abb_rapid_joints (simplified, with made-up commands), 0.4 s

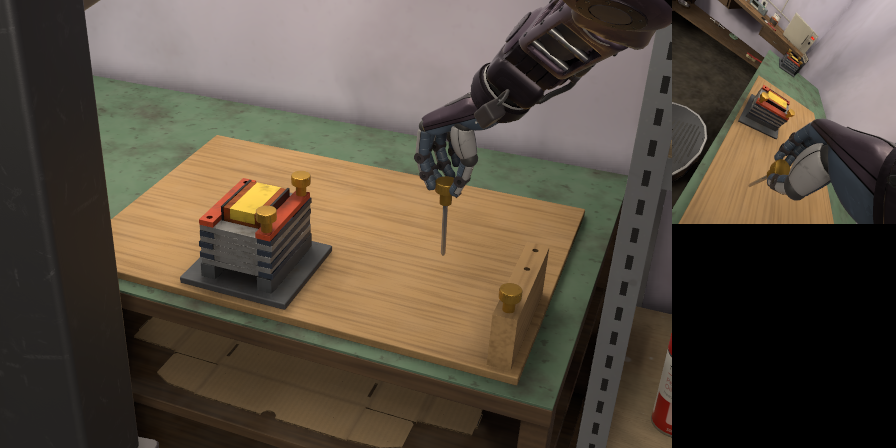R joints -11 76 -26 102 107 -36 -70, 325 -321 205, -1 -1 -100, 48 88 -1, 17, tips 13 24 104, 18 52 105, 3 55 105, -11 48 102, -23 49 91. Torso joints 909. Base. Camera -607 -414 700, 84 19 -51, 23 -97 1
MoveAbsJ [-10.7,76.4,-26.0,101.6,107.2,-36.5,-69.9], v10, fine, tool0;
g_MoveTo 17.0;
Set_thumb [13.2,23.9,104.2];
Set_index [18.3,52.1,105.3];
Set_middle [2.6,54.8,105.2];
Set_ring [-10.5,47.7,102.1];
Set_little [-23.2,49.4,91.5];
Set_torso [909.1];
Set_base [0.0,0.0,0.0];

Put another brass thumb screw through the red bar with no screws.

MoveAbsJ [7.1,62.9,-36.2,112.2,82.7,-50.9,-51.7], v300, fine, tool0;
g_MoveTo 2.2;
Set_thumb [14.0,35.4,100.9];
Set_index [17.7,46.0,103.4];
Set_middle [3.1,50.2,103.4];
Set_ring [-10.5,48.5,102.1];
Set_little [-23.4,50.2,91.5];
